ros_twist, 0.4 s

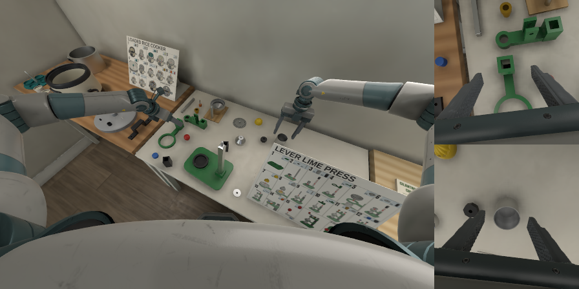R 597 -334 85, -13 5 -99, -32 -95 -1, 82. L 656 270 94, 40 -21 -89, -47 -88 0, 93. Base. Camera 125 3 705, 53 2 -85, 4 -100 0

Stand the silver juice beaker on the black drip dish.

right_twist: {linear: {x: -0.009, y: 0.006, z: -0.079}, angular: {x: -0.02, y: 0.00, z: 0.02}}
right_gripper: {position: 0.082}
left_twist: {linear: {x: 0.000, y: 0.000, z: 0.000}, angular: {x: 0.00, y: 0.00, z: 0.00}}
left_gripper: {position: 0.093}
cmd_vel: {linear: {x: 0.000, y: 0.000}, angular: {z: 0.000}}
